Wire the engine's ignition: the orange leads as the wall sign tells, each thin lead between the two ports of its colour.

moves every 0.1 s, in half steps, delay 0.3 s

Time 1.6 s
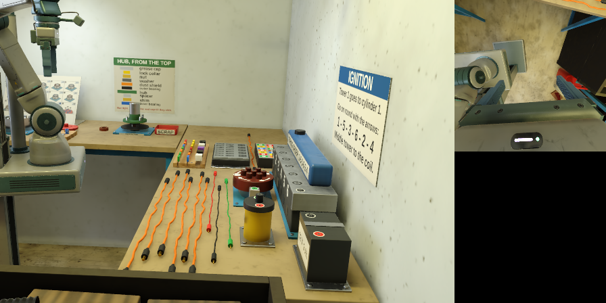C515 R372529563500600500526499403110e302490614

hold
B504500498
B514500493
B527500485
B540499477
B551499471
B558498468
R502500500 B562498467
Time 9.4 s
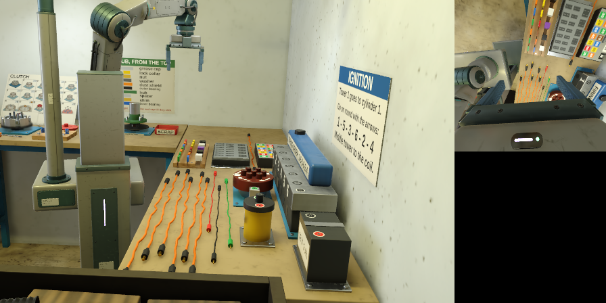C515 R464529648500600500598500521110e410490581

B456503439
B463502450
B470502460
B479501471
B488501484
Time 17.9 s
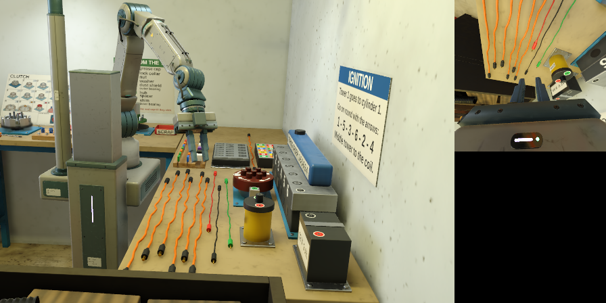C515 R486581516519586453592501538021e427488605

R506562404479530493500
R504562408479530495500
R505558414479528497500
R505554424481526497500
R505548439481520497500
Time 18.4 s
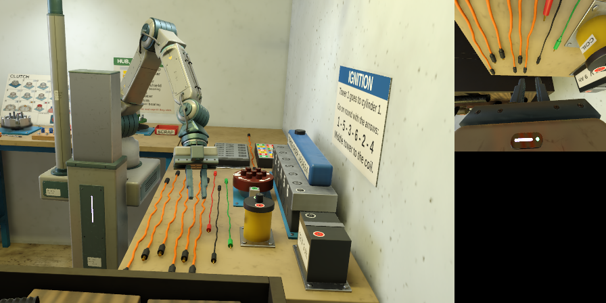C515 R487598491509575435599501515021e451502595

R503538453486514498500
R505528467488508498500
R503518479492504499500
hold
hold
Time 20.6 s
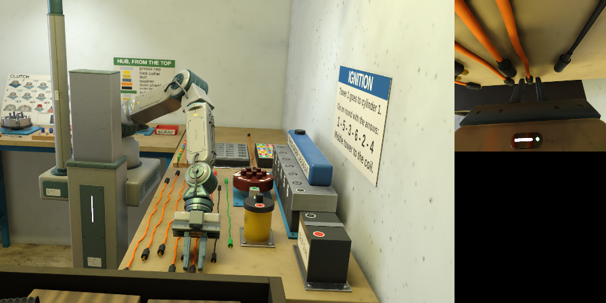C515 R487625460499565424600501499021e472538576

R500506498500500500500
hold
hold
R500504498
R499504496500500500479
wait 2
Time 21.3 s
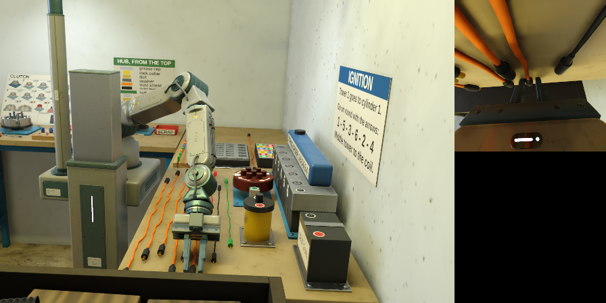C515 R487625460500564423600500500021e472538576

hold
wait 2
R498486502506504501500
R497466509512508500500
R499440522518514499500
R504428538524518498500
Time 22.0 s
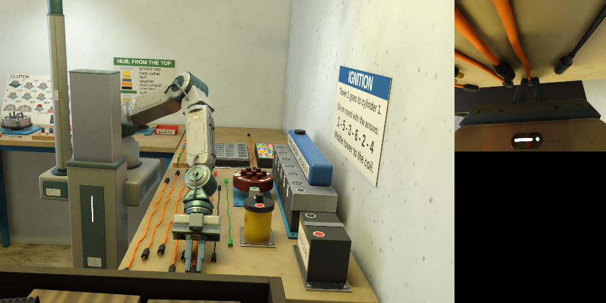C515 R487624459499565424600500498014e470537576

R509428549528520496500
R511436557530522496500
R515442562530522496500
R520446564529522494500
R524450563529522492500
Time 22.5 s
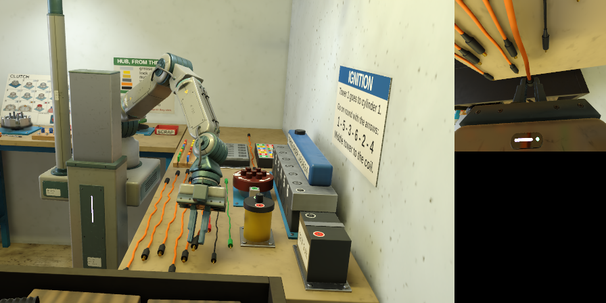C515 R488607469489580441598500482014e458522575

R528454563531524489500
R532458564531524489500
R536460563529522490500
R541464561527522488500
R547466560526524486500
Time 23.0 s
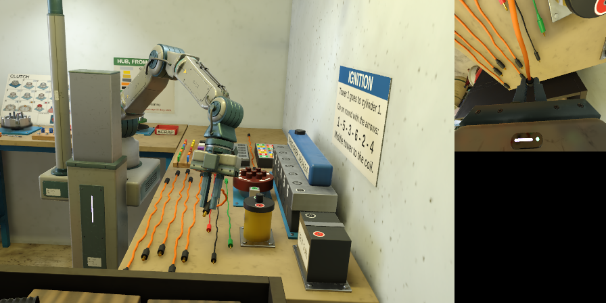C515 R495594486487594467593500462014e455517577

R551470557526524486500
R555470556526522484500
R557472556526522482500
R559474556525522480500
R563476553523522480500
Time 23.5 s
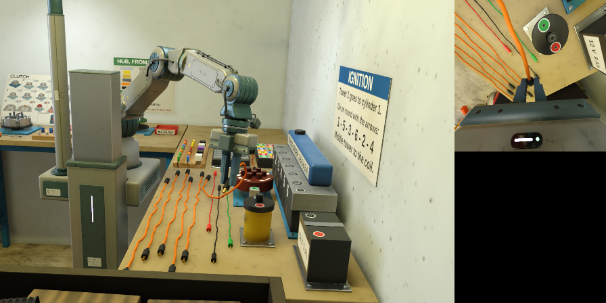C515 R508585502495600493583500444014e456519576

R564478551523522480500
R566480551521522479500
R566484549521522477500
R568486548521522477500
R568490546519522477500
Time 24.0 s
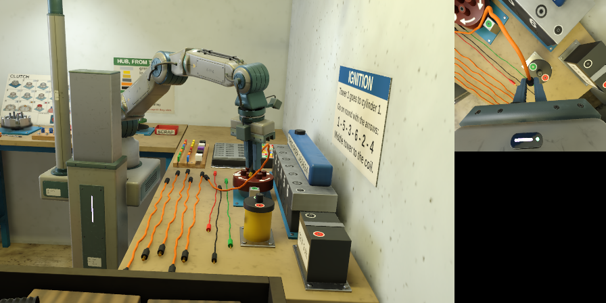C515 R525578516514598513569500428014e457522574

R567494544518522475500
R567498544516522473500
R562504537514522474500
R558510534513520476500
R546516525511518480500
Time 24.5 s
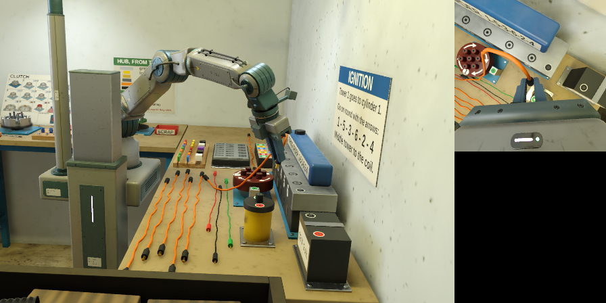C515 R543576529539589524553500415014e457519577

R535518519509514482500
R522520513506510487500
R513518508502508490500
hold
R500502500
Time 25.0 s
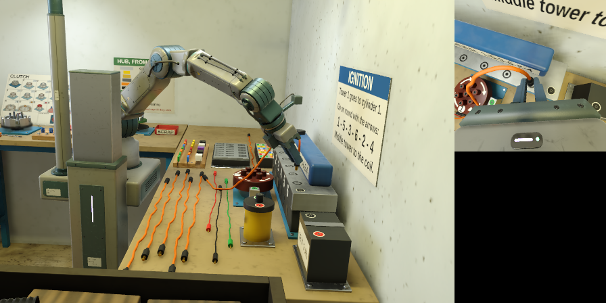C515 R554580535557578525540500408014e456517578

hold
hold
R500500500502500500500
hold
hold
hold
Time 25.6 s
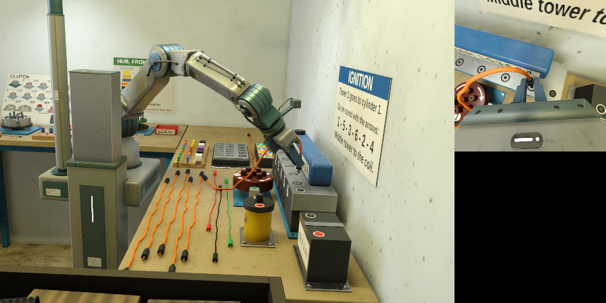C515 R555582536559577524538500407014e455516578

R500514500
R498530498
R498534498
R498528500
R500522500
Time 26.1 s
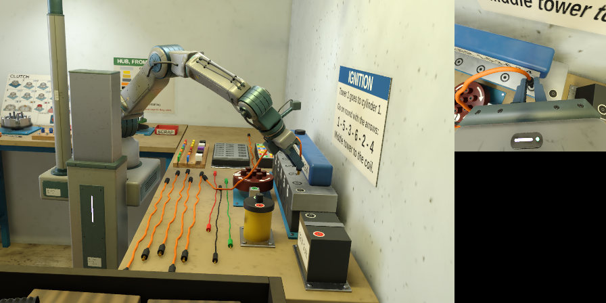C515 R555585535560577524538500407014e455517577

R500516500
R500512500
R500516500
hold
hold
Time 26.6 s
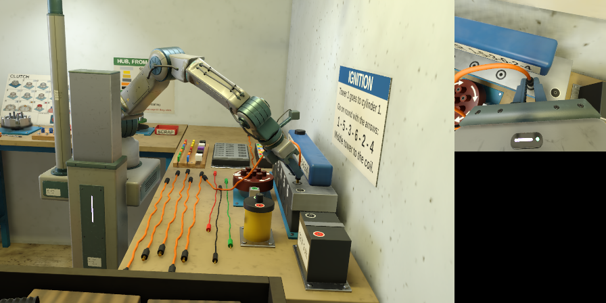C515 R555589535560576524538500407014e456518576

R500504500
R498496500
R498490500
R498486500
hold
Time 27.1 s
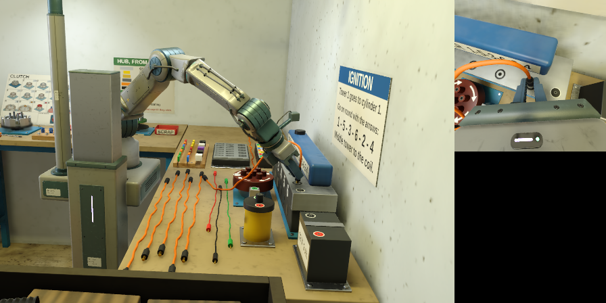C515 R555590535560576525538500407014e456519576

hold
R498506500
R500512500
R498514500
R498514500
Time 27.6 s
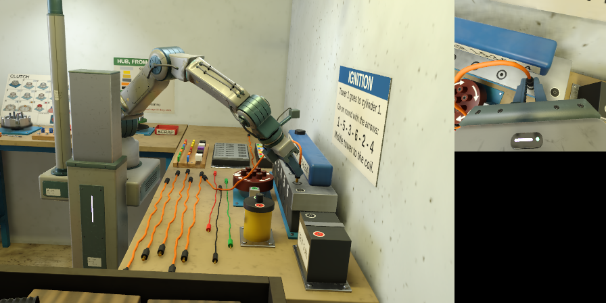C515 R555589535560577524538500407014e456518576

hold
hold
R500520500
R500528500
R500532502
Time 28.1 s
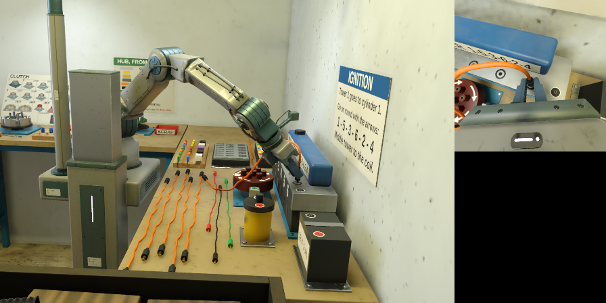C515 R555590535560576524538500407014e455518576

R500534502
R500534502
hold
hold
R500526502
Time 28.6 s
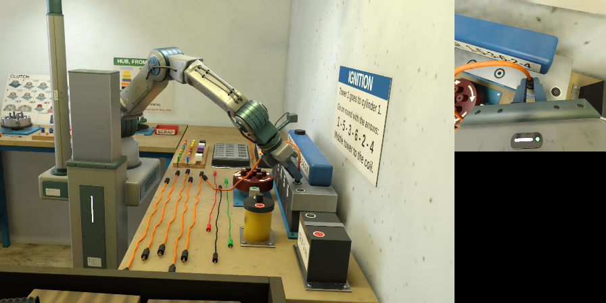C515 R554591535562575524538499407014e455519575

R500524502
R500512502
R500498502
R500496502
hold
hold
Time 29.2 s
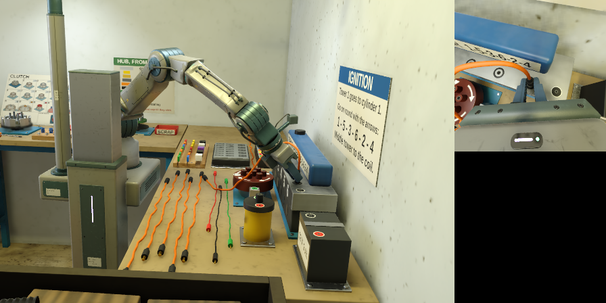C515 R555592535560576524538500407014e456519575

R500496502500500500510
R500496502500500500506
hold
hold
hold
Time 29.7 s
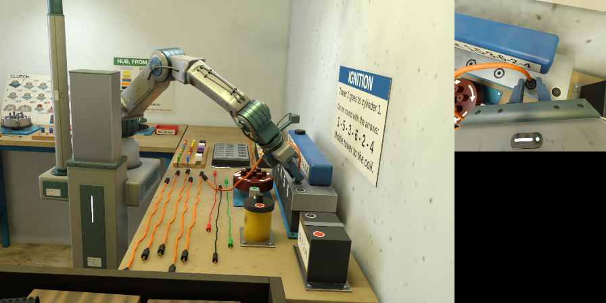C515 R555591535559577524538500407022e456519576

hold
R496496499
R489488496
R483478492
R476474491
R464474491497506505500
R450478493496514511500
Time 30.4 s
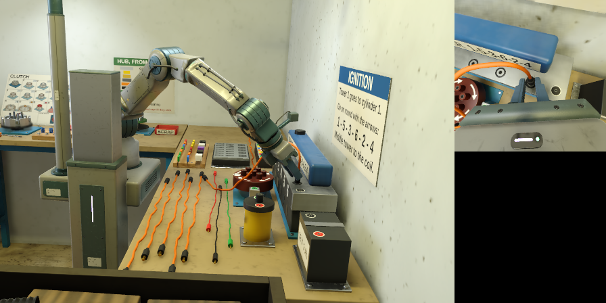C515 R553589534559577524538500407020e455517576

R442480505494522517500
R439484513495526521500
R441488525496528525500
R446494532496528525500
R453498537496528525500
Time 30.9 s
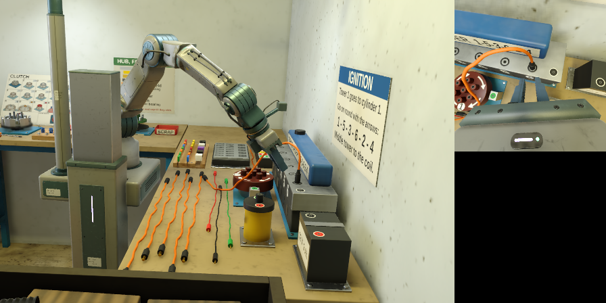C515 R540583534553584513524500403020e448506585

R457500539498528527500
R460502542500528526500
R460504544502528526500
R462506546502528524500
R464508546504528524500
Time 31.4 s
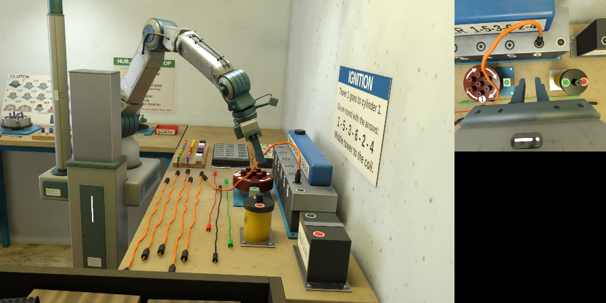C515 R527583544534594499498500400020e447497601

R465508548504528526500
R465510548506528525500
R467512549508528523500
R467514547509528523500
R469514547509528523500
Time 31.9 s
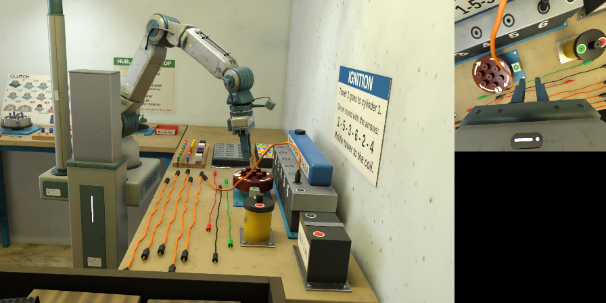C515 R517585557512599496472500404020e447494612

R469516549511528523500
R469518549511528523500
R469520547513528522500
R471522547515528520500
R471522547515528518500
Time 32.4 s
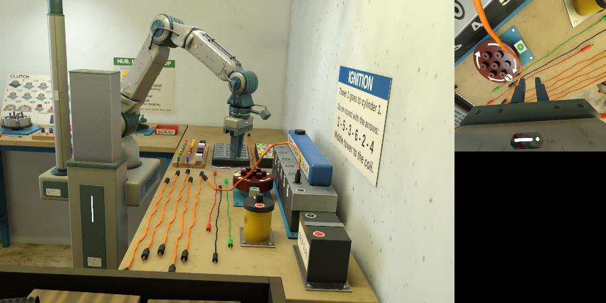C515 R509589570491599505448500415020e450494616

R471522547517528518500
R473524547517528518500
R472526545519528517500
R472526545518528515500
R474526542520528515500
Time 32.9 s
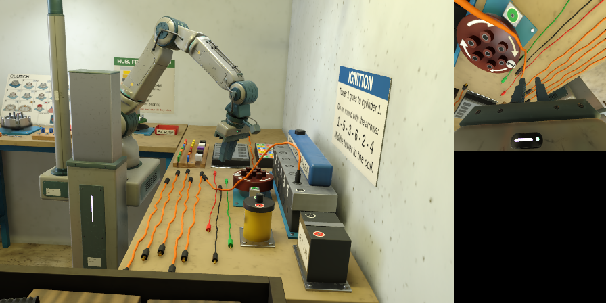C515 R501595582478595523427500431020e453496617

R474526544520528513500
R476530544522528513500
R476530544522528511500
R478530540522528509500
R480530539522528509500
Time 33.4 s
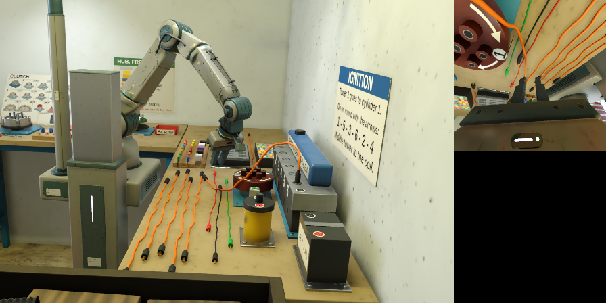C515 R494602594475585546412500452020e457499614

R484530539524526509500
R485530535521526507500
R488526530519522503500
R491520524514518502500e506512475
R496516517512514502500
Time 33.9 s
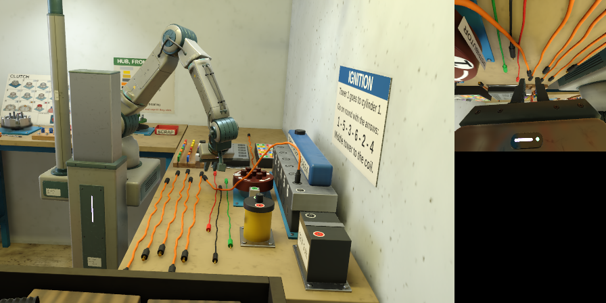C515 R489610604482573566404500474020e460502611

R498512510508510501500
hold
R500502500
hold
hold
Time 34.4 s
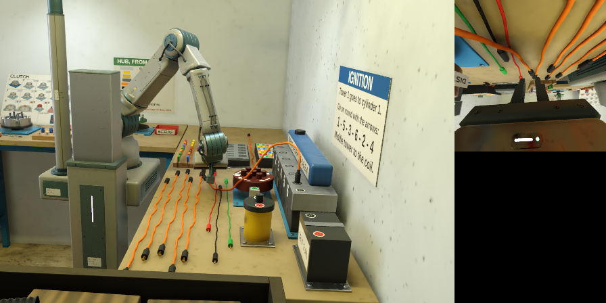C515 R488615609490564576401500487020e462505605

hold
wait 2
R498512516500492500500
R497524531500482500500
R496532541500480502500
R496534541500482500500
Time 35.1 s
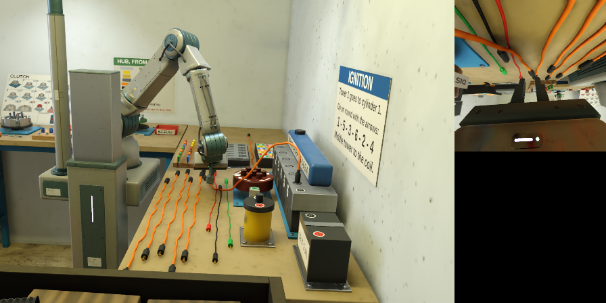C515 R487616609489565576401500485020e462506606

R496530529500490500500
R498524514500496500500
R498518502
R498514500
R500508500
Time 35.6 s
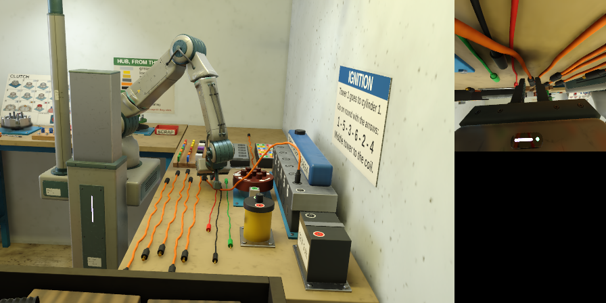C515 R487624618479564574404500473020e468510608

hold
hold
R497506507
R494504515
R492504527
R489504536
